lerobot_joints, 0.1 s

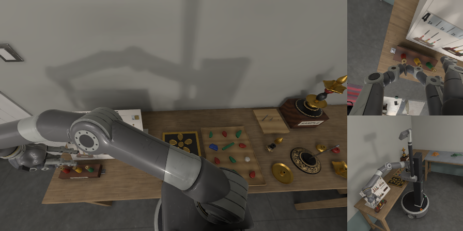R joints -60 64 34 49 -61 93 134, 275 689 146, 2 -7 -100, 25 -96 8, 1, tips 0 -13 175, 30 98 175, 0 11 177, -30 95 176. Torso joints 754. Base. Head -6 54. Camera 12 150 833, 58 -6 -81, -10 -100 0
{"j1.pos": -60.0, "j2.pos": 64.0, "j3.pos": 33.7, "j4.pos": 49.3, "j5.pos": -60.5, "j6.pos": 93.2, "j7.pos": 133.7, "grip.pos": 1, "thumb_x.pos": 0.0, "thumb_y.pos": -13.5, "thumb_z.pos": 175.2, "index_x.pos": 30.3, "index_y.pos": 97.7, "index_z.pos": 175.4, "middle_x.pos": 0.0, "middle_y.pos": 10.7, "middle_z.pos": 177.3, "ring_x.pos": -30.3, "ring_y.pos": 94.8, "ring_z.pos": 176.1, "t1.pos": 754.0, "forward.pos": 0.0, "left.pos": 0.0, "turn_left.pos": 0.0, "pan.pos": -5.7, "tilt.pos": 54.3}

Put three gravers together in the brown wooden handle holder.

{"j1.pos": -59.8, "j2.pos": 64.3, "j3.pos": 33.7, "j4.pos": 49.9, "j5.pos": -60.3, "j6.pos": 92.1, "j7.pos": 134.4, "grip.pos": 0, "thumb_x.pos": 0.0, "thumb_y.pos": -1.8, "thumb_z.pos": 170.2, "index_x.pos": 30.3, "index_y.pos": 97.3, "index_z.pos": 175.6, "middle_x.pos": 0.0, "middle_y.pos": -8.6, "middle_z.pos": 168.5, "ring_x.pos": -30.3, "ring_y.pos": 94.9, "ring_z.pos": 175.6, "t1.pos": 754.0, "forward.pos": 0.0, "left.pos": -0.1, "turn_left.pos": 0.0, "pan.pos": -5.8, "tilt.pos": 54.2}
